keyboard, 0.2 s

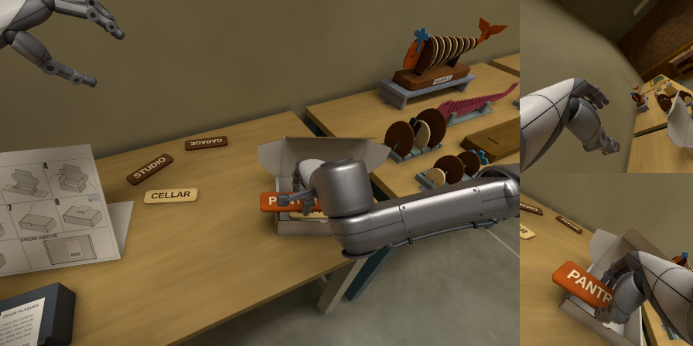R 101 481 381, -1 99 11, -5 -11 99, 46, tips 12 13 134, 26 76 136, 7 76 135, -11 46 61. L -261 171 428, 52 72 46, -54 69 -49, 75, tips 11 -6 134, 25 -96 135, 7 -96 135, -11 -97 131. Base. Head 8 46. Camera 638, 0 72 69, 100 0 0

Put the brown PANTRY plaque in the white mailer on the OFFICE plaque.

R> d39 f6 w21 i1 e2 x15
